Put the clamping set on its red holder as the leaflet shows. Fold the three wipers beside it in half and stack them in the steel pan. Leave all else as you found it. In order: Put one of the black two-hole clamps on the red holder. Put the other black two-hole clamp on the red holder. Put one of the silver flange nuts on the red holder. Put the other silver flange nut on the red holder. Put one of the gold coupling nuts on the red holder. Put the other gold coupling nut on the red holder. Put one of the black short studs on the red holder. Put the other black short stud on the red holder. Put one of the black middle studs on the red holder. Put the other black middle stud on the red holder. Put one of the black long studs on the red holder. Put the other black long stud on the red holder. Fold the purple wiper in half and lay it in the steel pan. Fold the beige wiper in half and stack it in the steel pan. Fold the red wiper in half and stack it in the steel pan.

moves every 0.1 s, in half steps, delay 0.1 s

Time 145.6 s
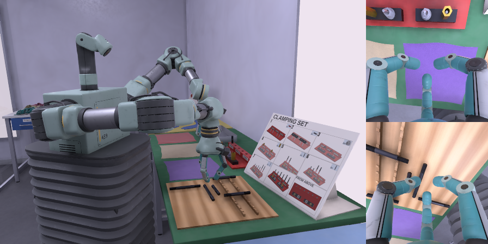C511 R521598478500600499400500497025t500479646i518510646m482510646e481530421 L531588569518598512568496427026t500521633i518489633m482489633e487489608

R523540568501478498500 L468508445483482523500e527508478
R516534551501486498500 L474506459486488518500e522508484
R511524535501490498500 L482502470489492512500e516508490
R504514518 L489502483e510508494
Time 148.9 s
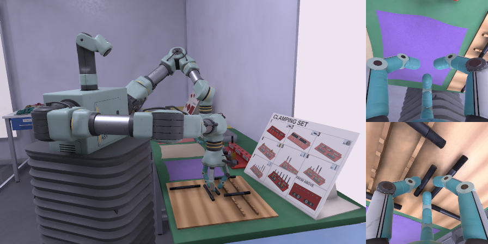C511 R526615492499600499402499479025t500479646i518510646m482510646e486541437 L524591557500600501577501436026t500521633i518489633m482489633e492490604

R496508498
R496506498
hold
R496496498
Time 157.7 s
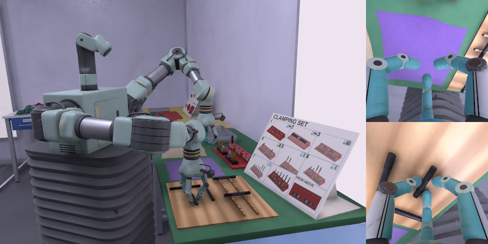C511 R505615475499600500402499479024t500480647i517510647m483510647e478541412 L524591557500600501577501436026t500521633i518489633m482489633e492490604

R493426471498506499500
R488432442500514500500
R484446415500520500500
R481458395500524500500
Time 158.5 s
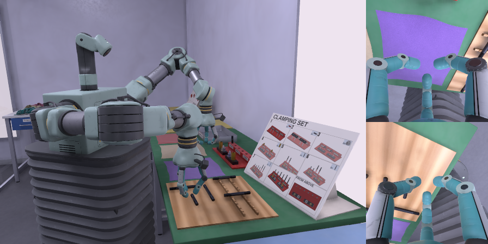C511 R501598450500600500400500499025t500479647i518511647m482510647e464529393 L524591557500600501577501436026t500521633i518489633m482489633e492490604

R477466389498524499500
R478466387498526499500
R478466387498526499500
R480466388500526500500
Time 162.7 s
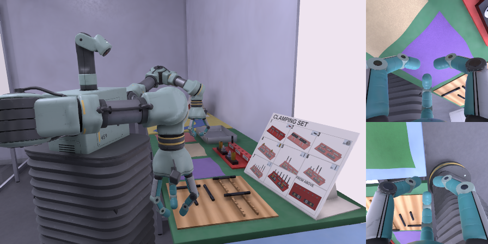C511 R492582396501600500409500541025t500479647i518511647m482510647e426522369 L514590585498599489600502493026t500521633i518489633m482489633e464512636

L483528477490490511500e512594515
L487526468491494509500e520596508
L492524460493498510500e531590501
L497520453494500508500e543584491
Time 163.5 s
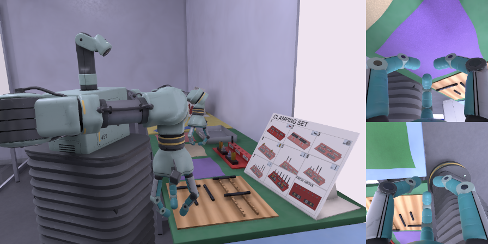C511 R492582396500600500409500541025t500479647i518511647m482510647e427522369 L513598572488597480599512497026t500521633i518489633m482489633e472540638

L514492447505512498500e566534460
L516488448506512497500e565524457
L519484451508512493500e564512455
L518480453511512492500e562506456
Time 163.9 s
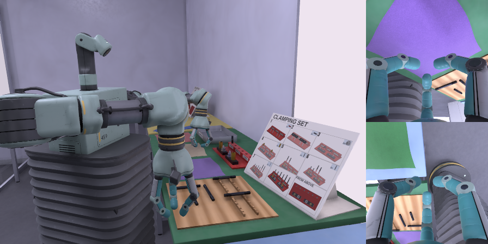C511 R492582395500600500409500541025t500479647i518511647m482510647e426522369 L516597563488598484599511491026t500521633i518489633m482489633e482546632

L519478460512512490500e556500457
L517476464512512490500e551496459
L517476468510510489500e546490461
L515476472510508489500e543486461
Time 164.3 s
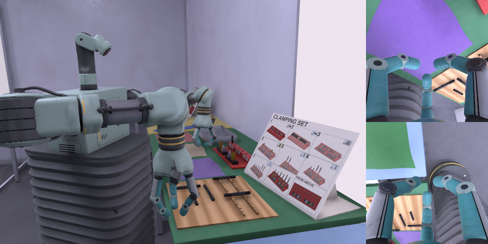C511 R492582395500600500409500541025t500479647i518511647m482510647e426521369 L519593557492599491599506484026t500521633i518489633m482489633e492547625

L515476476509508491500e537484463
L513478480509506491500e533484468
L511480483508506493500e526484475
L508486489506504492500
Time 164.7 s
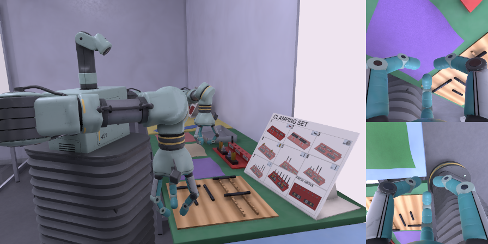C511 R492582395501600500409501541025t500479647i518511647m482510647e426521369 L522590553497600497598502480026t500521633i518489633m482489633e498544619

L505488491
hold
hold
hold
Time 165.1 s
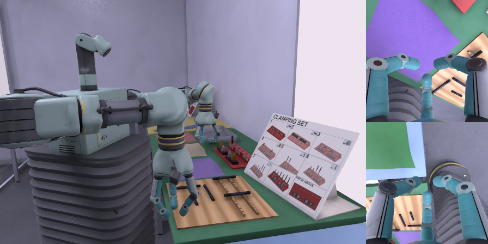C511 R492582395500600500409500541025t500479647i518511647m482510647e426522369 L524588551500600500598500479026t500521633i518489633m482489633e500542617

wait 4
L494502486501498498500
L489506469501494498500
L482512443500490500500
L477518427500488500500
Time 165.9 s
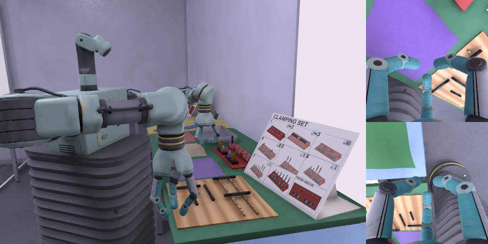C511 R492582396501600500409500541025t500479647i518511647m482510647e426522369 L523589549500600500598500480026t500521633i518489633m482489633e502542615

L472522411500486500500
L470524403500484500500
L468526397500482500500
L468526397500482500500
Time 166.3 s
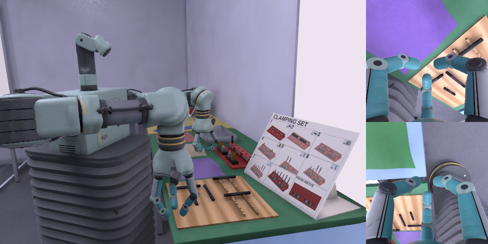C511 R492582395500600500409500541025t500479647i518511647m482510647e426522369 L519593533500600500599500489026t500521633i518489633m482489633e510543604

L466526396500482500500
L468526397500482500500
L468526397500482500500
L468524397500482500500
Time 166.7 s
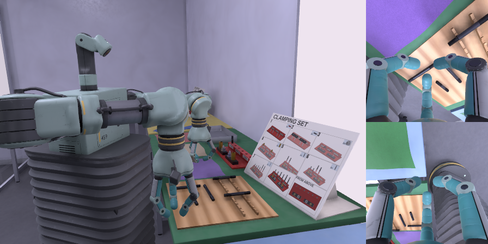C511 R492582395500600500409500541025t500479647i518511647m482510647e426522369 L514598515500600501600500500026t500521633i518489633m482489633e519545587

L467524399498482499500e523520388
L467526399498482499500
L469532400498482499500
L472536404498484499500
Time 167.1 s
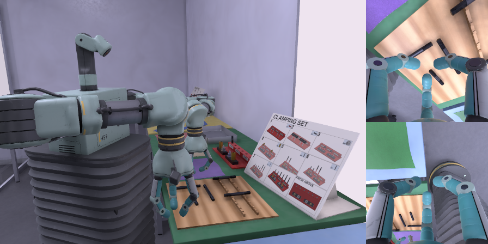C511 R492582395500600500409500541025t500479647i518511647m482510647e426522369 L509602500500600501600500509026t500521633i518489633m482489633e524547568

L476542417500486500500
L481542433498488499500
L484538453498490499500
L489528469
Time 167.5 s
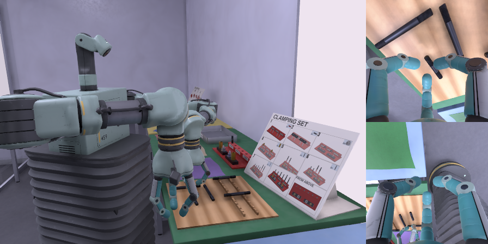C511 R492582395501600500409500541025t500479647i518511647m482510647e426522369 L505610483500600501598500519026t500521633i518489633m482489633e524551551

L493514483
hold
hold
hold
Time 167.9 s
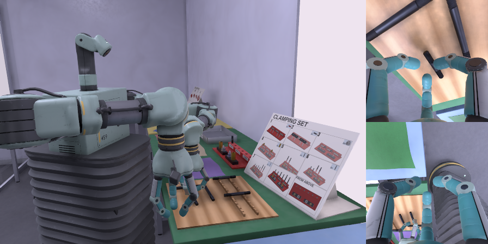C511 R492582395501600500409500541025t500479647i518511647m482510647e426522369 L504613480500600500598500521026t500521633i518489633m482489633e523554547

hold
hold
L500498504
hold
L500498504
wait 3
L499500502
L499504502
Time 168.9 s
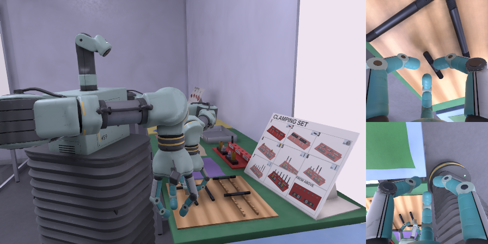C511 R492582395501600500409500541025t500479647i518511647m482510647e426522369 L504614480500600500598500521026t500521633i518489633m482489633e523554547

L499508502
L499510502
L499510502
L499510502e496522500
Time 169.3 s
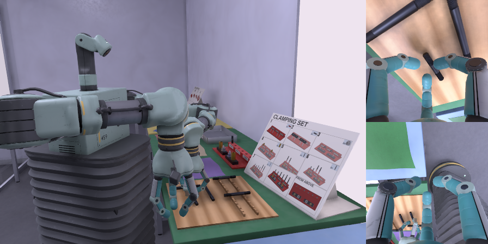C511 R492582395501600500409500541025t500479647i518511647m482510647e426522369 L504615480500600500598500521026t500521633i518489633m482489633e523555547

L499512502
L499512502
L499512502
L498512504
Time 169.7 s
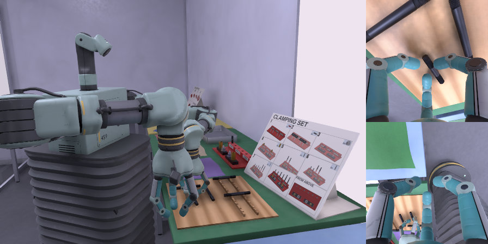C511 R492582395501600500409500541025t500479647i518511647m482510647e426522369 L504617480500600500598500521026t500521633i518489633m482489633e523558547

L498512504
L499510502
L499510502
L497508501
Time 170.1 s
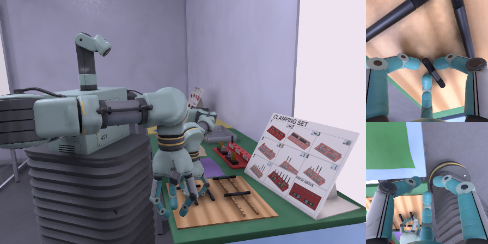C511 R492582395501600500409500541025t500479647i518511647m482510647e426522369 L504620480500600500598500521026t500521633i518489633m482489633e522560548

hold
L499498502
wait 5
Lt500499500i499500500
Lt500495500i496502500m504502500
hold
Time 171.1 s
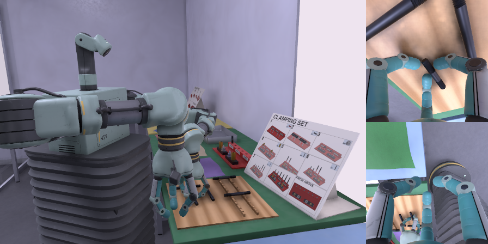C511 R492582395501600500409500541025t500479647i518511647m482510647e426522369 L504621480500600500598500521025t500520633i518489632m482489632e522561547

Lt500495500i496503500m504503500
L498500504t500499500i496503500m504503500
Lt500502500i496503500m500501500
Li496503500m499500500
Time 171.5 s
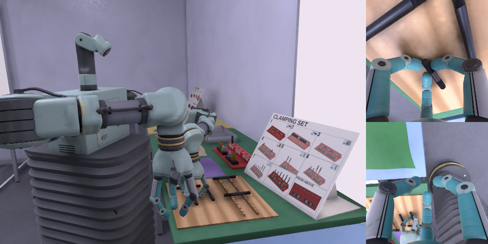C511 R492582395501600500409500541025t500479647i518511647m482510647e426522369 L504621480500600500598500521016t500517633i514492633m486492633e522561548

Li495503500
Lt500499500i500501500m501500500
L499498502t500497498i498501498m504502498
Lt500494497i496503496m507504496
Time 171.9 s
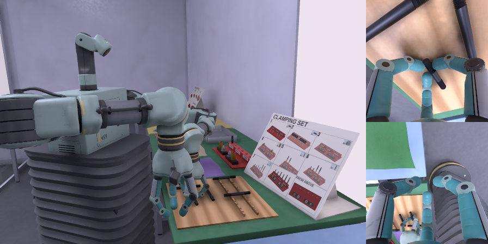C511 R492582395501600500409500541025t500479647i518511647m482510647e426522369 L504621480500600500598500521015t500519633i510493633m485492633e522561548

L499500502i494504495m507504495
Lt500495497i495504496m505503497
Lt500494498i495504497m504504498
hold
